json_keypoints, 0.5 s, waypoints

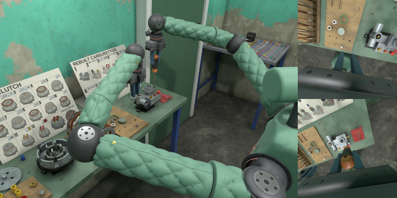R 781 -180 1113, 0 0 -100, -16 -99 0, 31. L 733 44 1027, 0 0 -100, 0 -100 0, 21. Base. Camera 49 835 1626, 52 -68 -52, -79 -61 2
{"right": {"points": [781.2, -179.9, 1233.2, 785.4, -154.8, 1113.2, 777.2, -205.2, 1113.2]}, "left": {"points": [732.5, 44.8, 1147.4, 732.4, 24.0, 1027.4, 732.6, 64.8, 1027.3]}, "base": [0.0, 0.0, 0.000]}

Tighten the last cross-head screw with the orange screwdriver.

{"right": {"points": [778.2, -181.2, 1227.6, 787.3, -176.9, 1107.6, 768.8, -184.3, 1107.6]}, "left": {"points": [733.0, 44.4, 1147.0, 732.8, 23.6, 1027.1, 733.0, 64.4, 1027.0]}, "base": [0.0, 0.0, -0.001]}
